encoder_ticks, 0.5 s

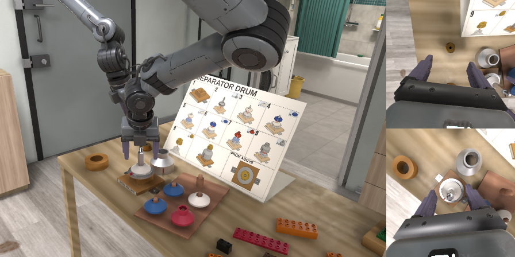R joints 55 23 -108 100 -37 -42 -84, 331 2 96, 21 26 -94, 78 -62 0, 70. L joints 67 40 -112 104 -41 -39 -51, 426 168 132, 32 -7 -94, -20 -98 0, 84. Torso joints 606. Base. Camera -156 -654 537, 67 63 -40, 70 -71 6
2669,2310,816,3185,1621,1568,1088,70,2807,2505,774,3233,1585,1603,1469,84,606,0,0,2048

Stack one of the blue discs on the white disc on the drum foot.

2692,2417,873,3300,1515,1530,1251,70,2807,2506,775,3234,1584,1603,1470,84,606,0,0,2048
